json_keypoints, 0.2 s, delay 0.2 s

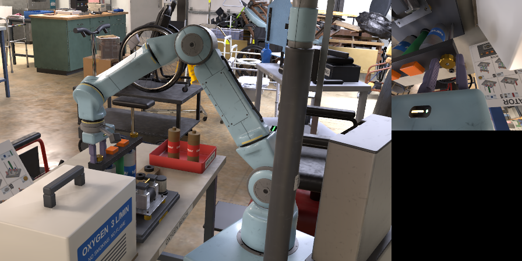R 536 207 241, -1 0 -100, -25 97 0, 34. Base. Camera -419 925 735, 59 -74 -32, -77 -64 4
{"arm": {"points": [536.8, 207.1, 361.1, 542.6, 181.1, 241.0, 529.0, 233.3, 241.1]}, "base": [0.0, 0.0, 0.000]}

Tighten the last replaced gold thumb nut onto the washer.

{"arm": {"points": [525.4, 197.6, 361.3, 549.0, 187.2, 241.1, 499.6, 208.8, 241.6]}}
